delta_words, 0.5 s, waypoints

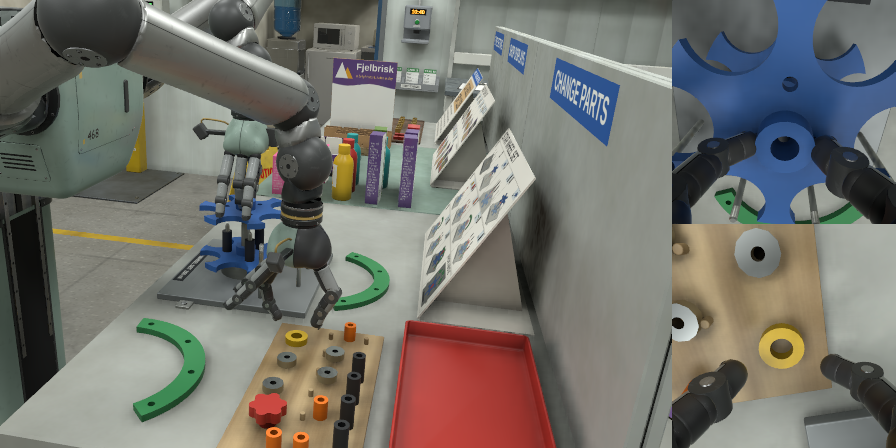R -33 440 823, -1 100 0, -96 -1 27, 45, tips 0 -32 145, 23 98 133, 0 30 147, -23 103 129. L -142 341 1066, -1 100 -1, 16 1 99, 30, tips 0 25 145, 23 -78 145, 0 -22 147, -23 -77 145. Base. Camera 495, 2 34 94, 100 -6 0

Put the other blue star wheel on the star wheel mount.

R right 0 tipaway 0 close 1t500500500i500504496m500499500r500501500 L down 24 near 1 tipaway 0 close 15t500487496i500499500m500519494r500500500 B500500500
